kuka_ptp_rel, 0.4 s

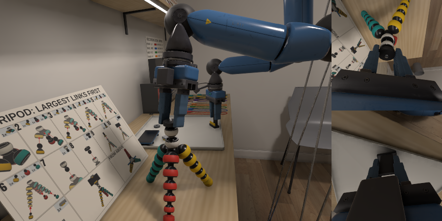R joints 19 -13 101 0 -88 148, 332 -304 876, 0 0 -100, -22 98 0, 31. L joints -14 18 90 -13 -100 56, 565 146 1021, 18 19 -97, -71 70 0, 34. Torso joints 845. Base. Camera 589 592 1167, -3 -96 -26, -100 5 -8

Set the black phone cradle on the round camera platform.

R: PTP_REL {A1 0.19, A2 -0.30, A3 0.31, A4 0.05, A5 0.10, A6 -0.19}
R: GRIP(1.2)
L: PTP_REL {A1 0.00, A2 0.05, A3 1.27, A4 0.09, A5 -1.52, A6 -0.24}
L: GRIP(50.1)
